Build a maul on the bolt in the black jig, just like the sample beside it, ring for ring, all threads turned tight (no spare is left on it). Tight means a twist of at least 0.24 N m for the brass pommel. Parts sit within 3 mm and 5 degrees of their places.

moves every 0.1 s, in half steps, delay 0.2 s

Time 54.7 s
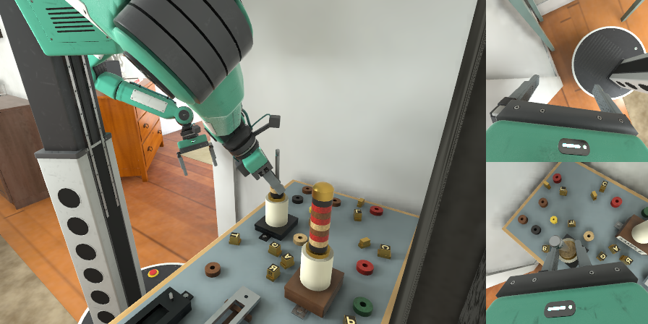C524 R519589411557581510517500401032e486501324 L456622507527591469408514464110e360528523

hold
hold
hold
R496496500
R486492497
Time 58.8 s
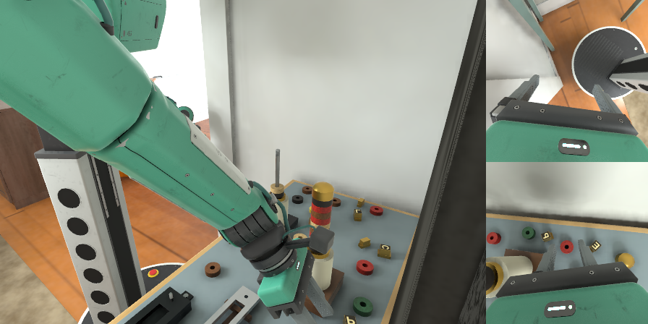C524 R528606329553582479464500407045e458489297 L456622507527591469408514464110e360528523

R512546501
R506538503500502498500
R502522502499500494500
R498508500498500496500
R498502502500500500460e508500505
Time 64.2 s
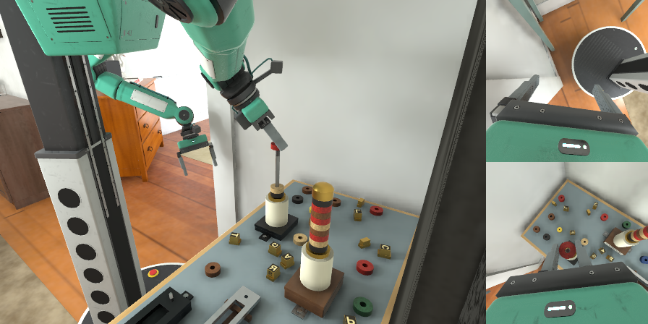C524 R519561411557582509517500401033e489483319 L456622507527591469408514464110e360528523

hold
hold
hold
R494504499501500492500
R490510499502500484500
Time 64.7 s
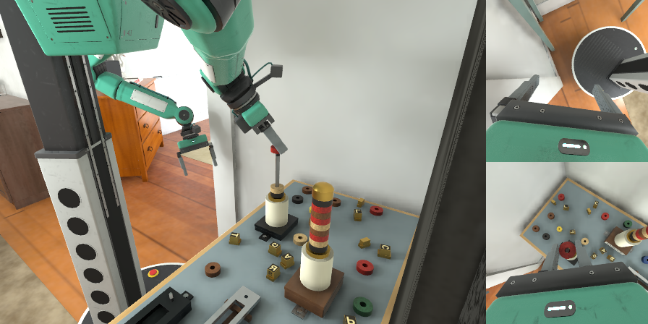C524 R519563411557582509517500401033e489485319 L456622507527591469408514464110e360527523

R492516499
R496524500
R502544502499500508500
R504564502498500516500
R504580500e506526521
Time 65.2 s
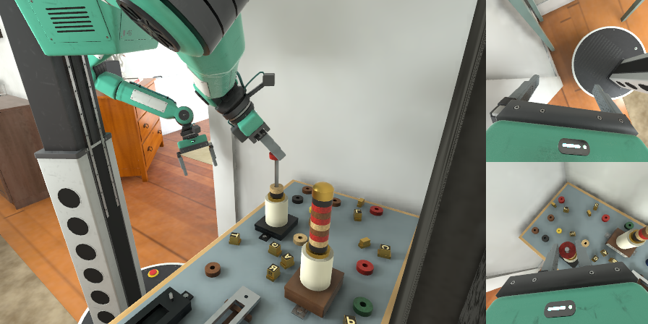C524 R518568411562578510516500401033e488489319 L456622507527591469408514464110e360527523

R498584500500498504500
R496560500
R498528500500500500500
R498508500
hold
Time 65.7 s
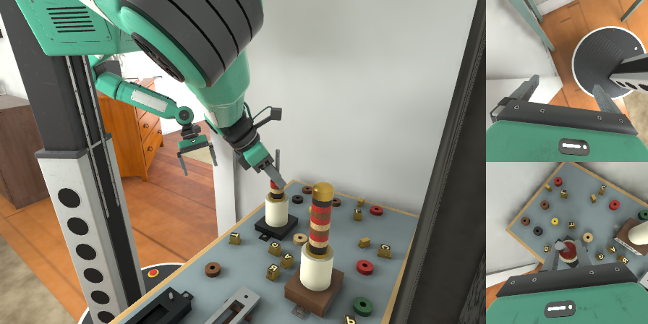C524 R519586411557582510517500401033e488497323 L457622507527591469408514464110e360527523

hold
R498500500500500502512
hold
hold
hold
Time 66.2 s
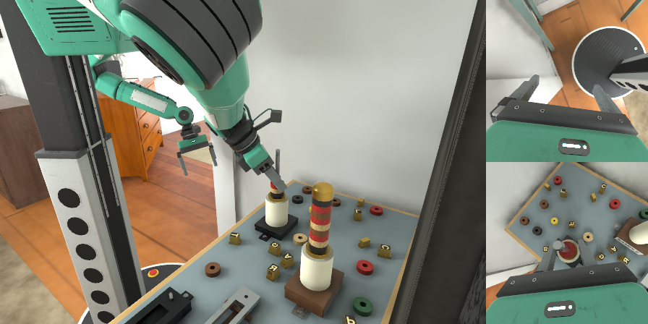C524 R519587411556582510517500401045e488497324 L456622507527591469408514464110e360528523

R494496499
R484490498
R470484495
R451476489
R436476479500502500500
R437492465500506500500
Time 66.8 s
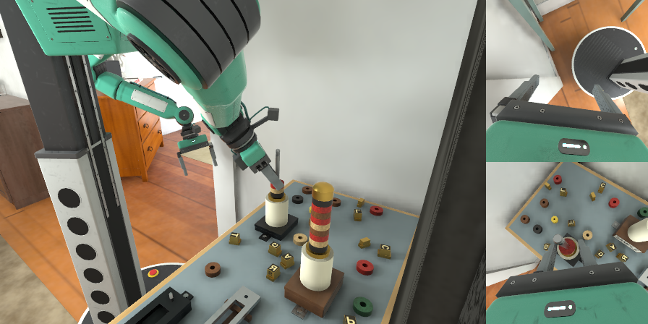C524 R516585410556582510517500401045e487497322 L457622507527591469408514464110e360527523

R445514454500510500500
R444532442500514500500
R437542429500516502500e446514464
R434546422500516502500e436512459
R434544424500514502500e415518453
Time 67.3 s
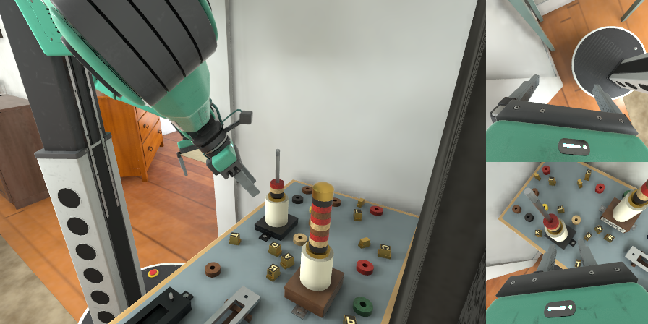C524 R501586400557582506510500401045e477499314 L456622507527591469408514464110e360527523

R434544426498514502500e414518456
R437544429498514502500
R448546440500514502500
R459546451500512502500
R471536469500508500500
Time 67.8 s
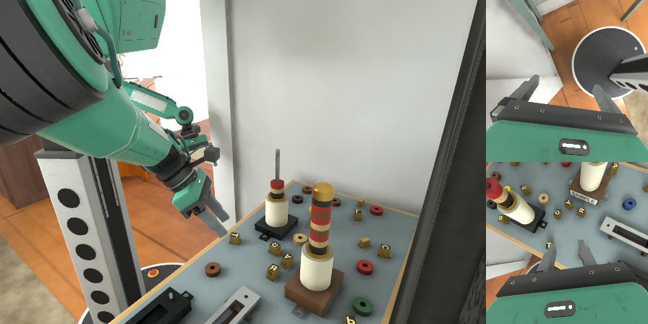C524 R485598380555583498496500400045e457503303 L456622507527591469408514464110e360528524

R482522482500506500500
R491510493
hold
R498500502
hold
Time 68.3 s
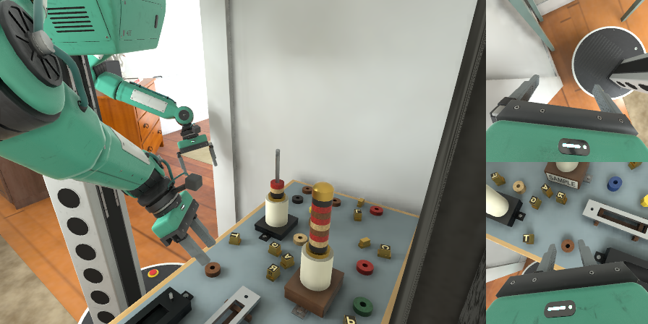C524 R478606372554584494489500401045e451504301 L456622507527591469408514464110e360528523

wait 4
R500498502
hold
hold
hold
R506510503
R512524501
R514540500
R510546501
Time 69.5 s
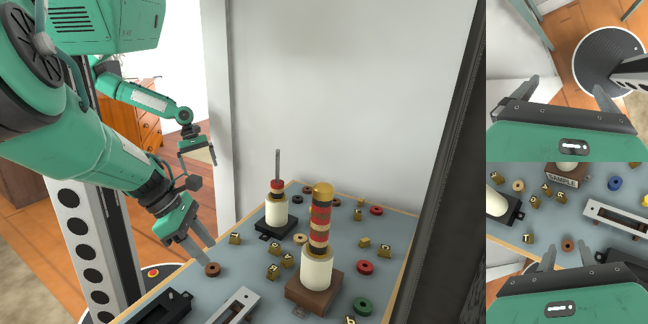C524 R478607372554584494489500401045e452505301 L456622507527591469408514464110e360528523

R506538503500500498500
R502522500498500496500
hold
R500502500500500498460
R500500502502500502460
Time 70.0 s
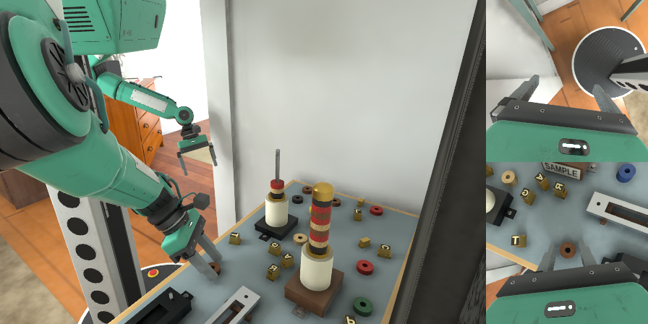C524 R481616372555583494489500401045e453510305 L456622507527591469408514464110e360528523

R498500502500500504460
R498498502500500502490
R498498500500500500490
R498498500500500500490e508496501
Re508498503
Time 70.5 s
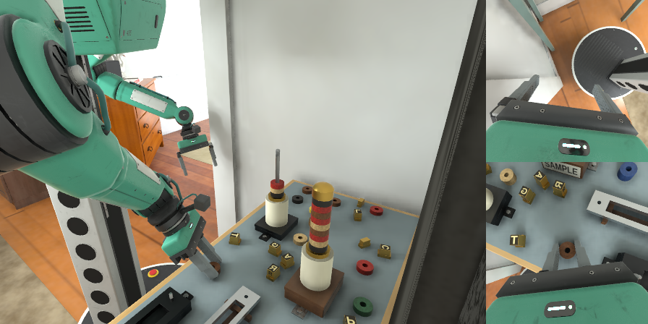C524 R481617373554584494489500401031e453510306 L456622507527591469408514464110e360528523

hold
hold
R498484502
R500466502
R504436504
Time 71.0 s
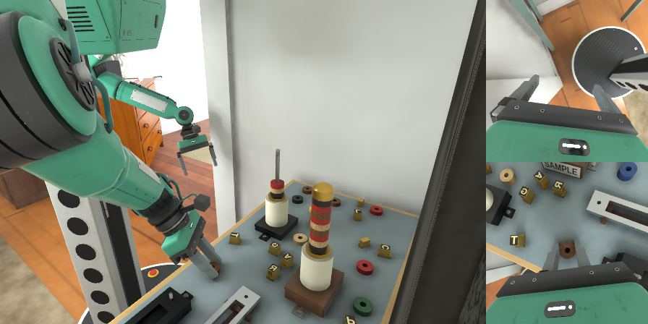C524 R481617372554584494489500401031e454510306 L456622507527591469408514464110e360528523

R507414509500498500500
R516414518500496500500
R529422531500494500500e523468492
R541424545500492500500e538474504
R551422552500490500500e545474509
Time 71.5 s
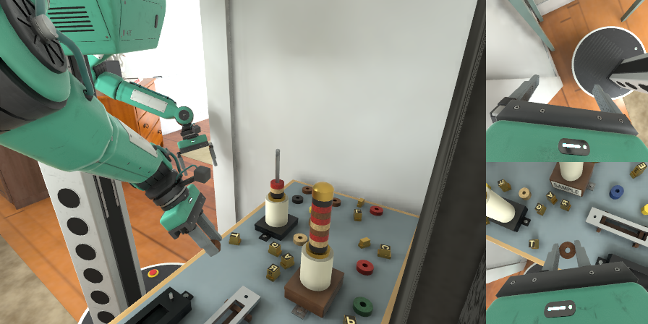C524 R482601374554584495491500400031e453502300 L456622507527591469408514464110e360528523

R554422556500488500500
R554422556500488500500
R552422556500488500500
R552422554500488500500
R552422554500488498500
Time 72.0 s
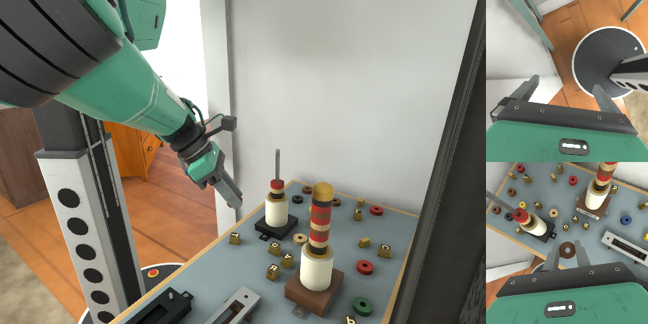C524 R495581387554584500500500400031e465495303 L457622507527591469408514464110e360528523

R551424552500490498500
R545434549500490500500
R539450545500490500500e547468527
R541472545500492500500
R545490547500492500500
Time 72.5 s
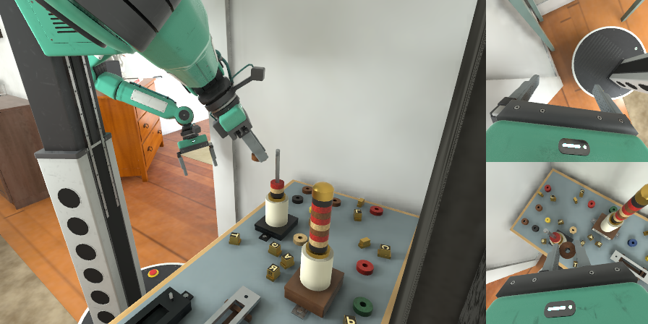C524 R509561401554584506510500401031e478487309 L457622507527591469408514464110e360528523

R536502538500494500500
R521504524
R509504511
R502506502
hold
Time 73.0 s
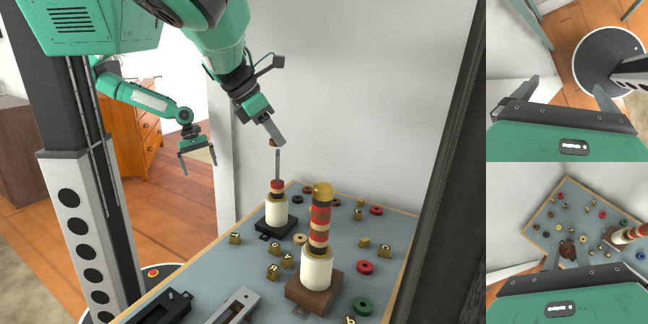C524 R519559411553584509516500401031e488484317 L457622507526591469408514464110e360528523

R498502500500498500500
hold
hold
hold
hold
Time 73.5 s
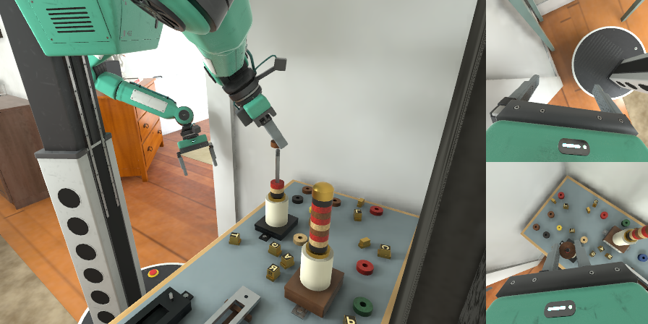C524 R519560411553584509517500401031e488485317 L456622507527591469408514464110e360528523

hold
R496498500
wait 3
R498502502
R500506504
R500510504
R498510502
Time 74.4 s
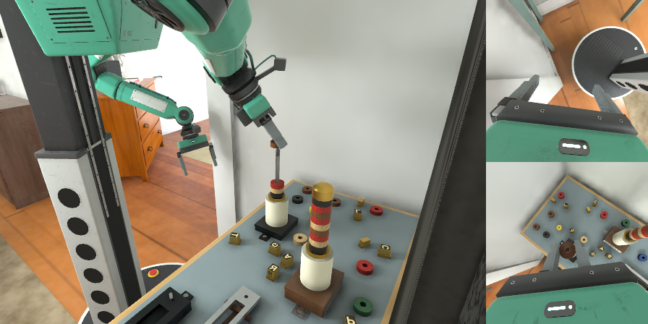C524 R519560411553584509517500401031e488485317 L456622507527591469408514464110e360528523

R498510500
R498508500
R498506502
hold
hold
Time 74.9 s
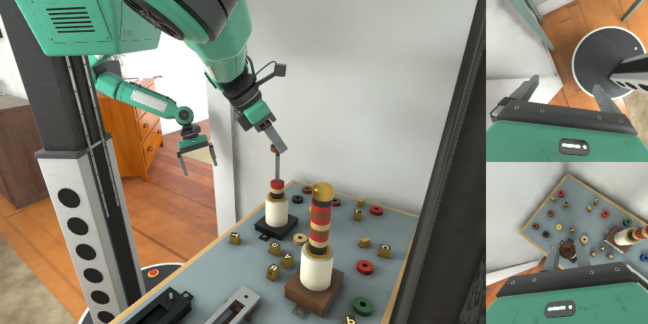C524 R519563411553584509517500401031e488487318 L456622507527591469408514464110e360528523

hold
R494502499501500490500
R492508499504500484500
R492516499503500488500
R496524500500500496500
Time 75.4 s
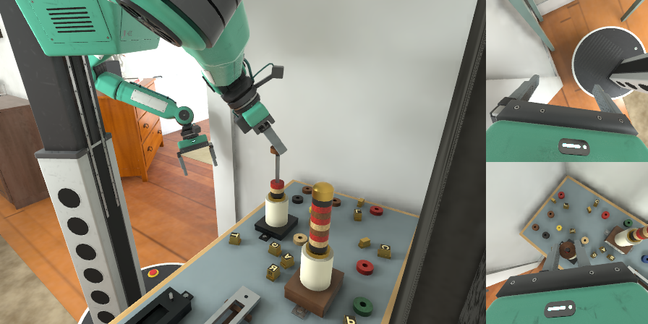C524 R519564411557582510517500401031e487488318 L457622507527591469408514464110e360528523

R500540500497500506500
R504554502497500514500
R504566500499500512500
R500570500499500506500
R496550500
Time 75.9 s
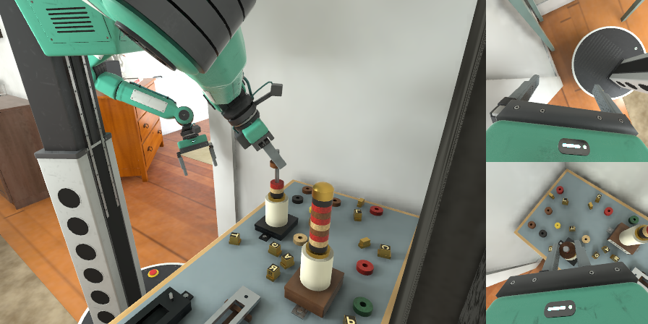C524 R519574411555583509517500401031e486493319 L456622507527591469408514464110e360528523

R496526500
hold
hold
hold
R498502500500500500514
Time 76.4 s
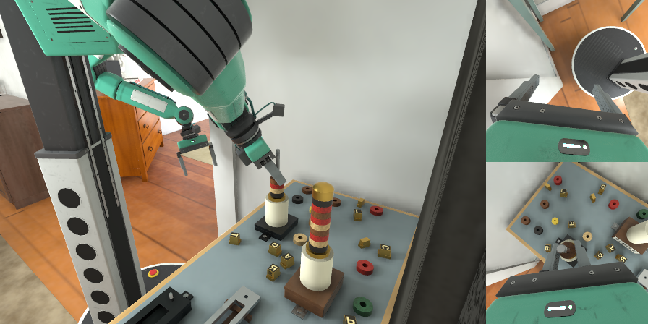C524 R519583411554584509517500401031e485498322 L456622507527591469408514464110e360528523

hold
hold
hold
R496494500
R484488498
R470478495500500500495
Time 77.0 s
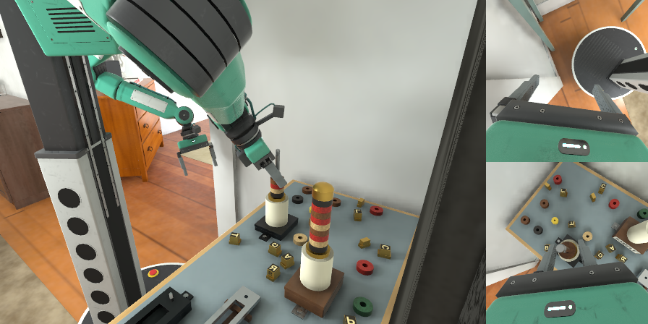C524 R519584411554584509517500401045e485499322 L457622507527591469408514464110e360528523

R451466485500496502500
R444458474500492502500
R462466460500484502500e471454451
R490480447498476502500
R519492432498468502500
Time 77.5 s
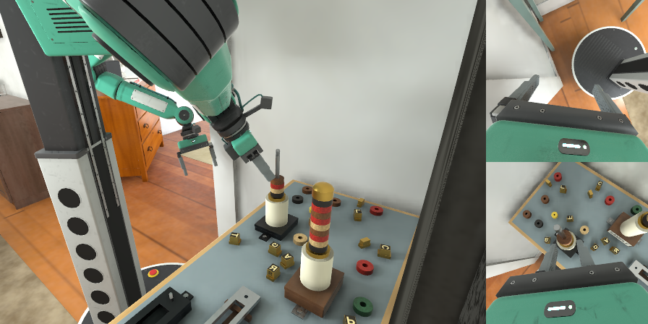C524 R510577408553584511520500402040e481495316 L456622507527591469408514464110e360528524

R540500428500466502500
R555508442502470500500
R560518464502476496500
R549532493500482496500
R536546516500486498500
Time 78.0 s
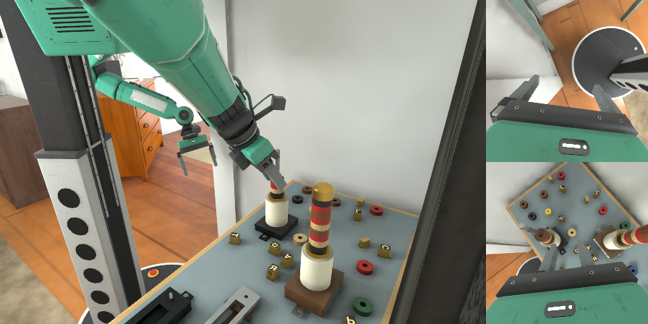C524 R516576392548585524545500410040e473479302 L456622507527591469408514464110e360528523

R527570527500488500500
R527588525500486500500
R526592521498486500500
R523580515498488500500
R513556509500492500500
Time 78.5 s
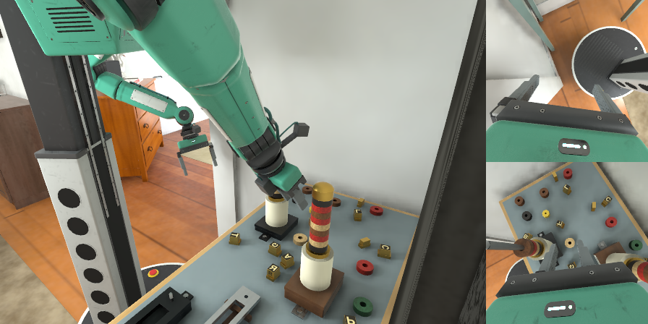C524 R527592394545584531557500418040e480485310 L456622507527591469408514464110e360528523

R505532507500496500500
R502512504
R500504502
R500500500500500500500
hold
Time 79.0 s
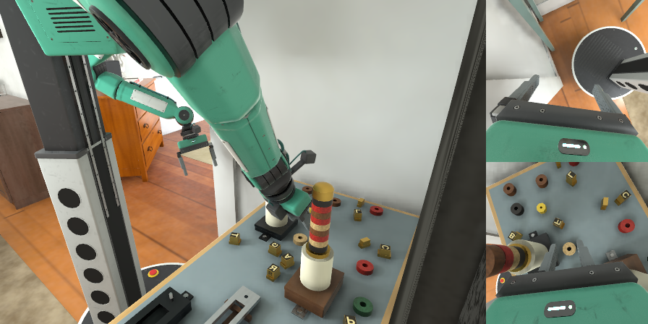C524 R531605397543584534562500422040e483493317 L456622507527591469408514464110e360527523

hold
hold
R498512502
R500526500
R500540500
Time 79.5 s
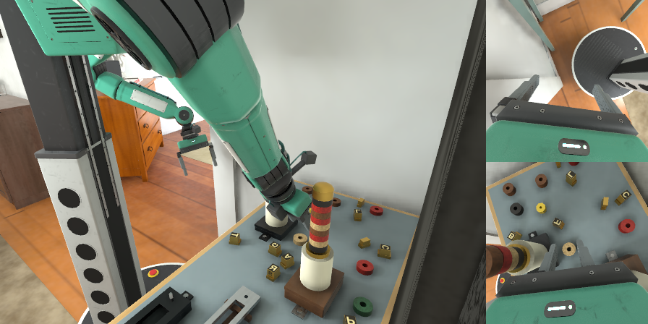C524 R531606397543584534562500422040e484493317 L456622507527591469408514464110e360527523

R502544502
R500536502500500498500
R498522500502500496500
R498508500
R498502500500500500460
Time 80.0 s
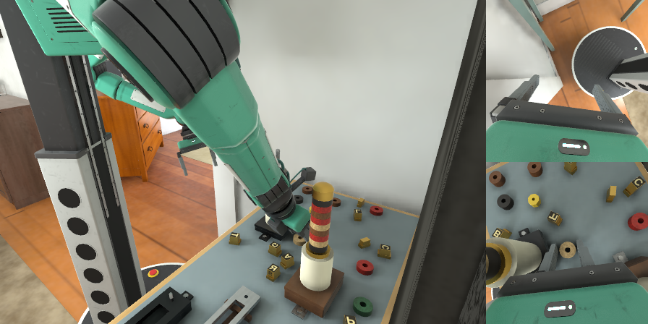C524 R532616397543583534562500422040e482501320 L457622507527591469408514464110e360527523

hold
R498500500498500502500
R498500500
R498500500498500502500
hold
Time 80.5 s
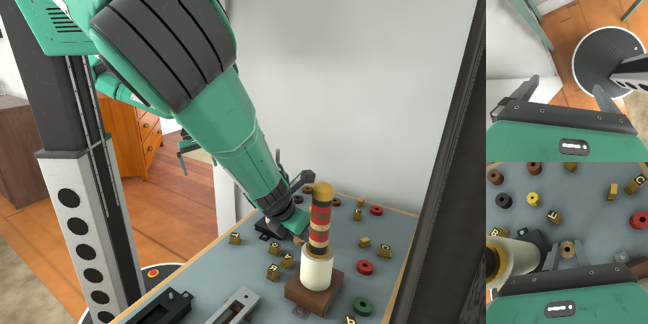C524 R532617397543583534562500422031e482502320 L456622507527591469408514464110e360527523

hold
hold
hold
R500484500
R500464498500500500500
R498434498500502500500
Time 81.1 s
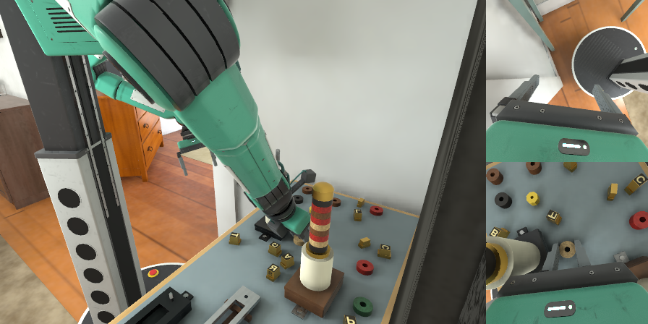C524 R532616397543584534562500422031e483501321 L456622507527591469408514464110e360528523

R492410495502504498500
R479398492502510498500
R467400490502514498500
R466398496500518498500
R477394504500522500500
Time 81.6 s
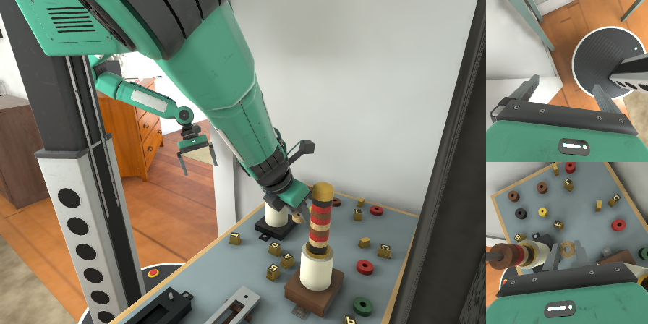C524 R529596395545583532558500419031e482489313 L457622507527591469408514464110e360527523

R495394513497526506500
R508398523495528510500
R509406531495528510500
R502414534497526506500
R491434531500520500500
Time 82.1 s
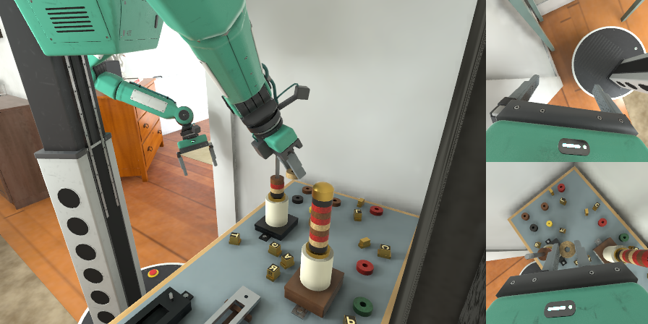C524 R526569397547586520539500408031e481476308 L456622507527591469408514464110e360528523

R481456528500516496500
R472480535503516494500
R467496545503516492500
R471504541501514494500
R481504528500508496500
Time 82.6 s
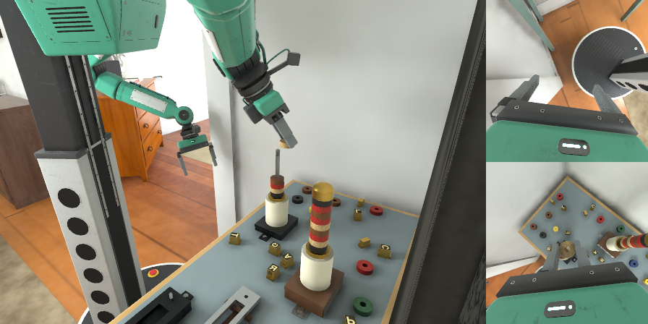C524 R522557406551585512522500403031e487473313 L456622507527591469408514464110e360527523

R491506513500504498500
R494506503
R496504500
R498502500
hold
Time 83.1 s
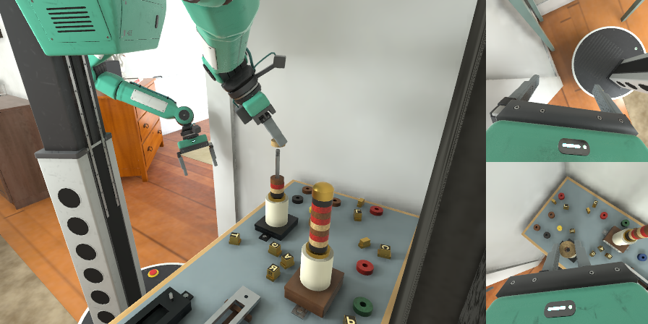C524 R519559411554584509517500401031e491480319 L456622507527591469408514464110e360527523

hold
hold
R498502500
R496506502
R496510502
R498510502
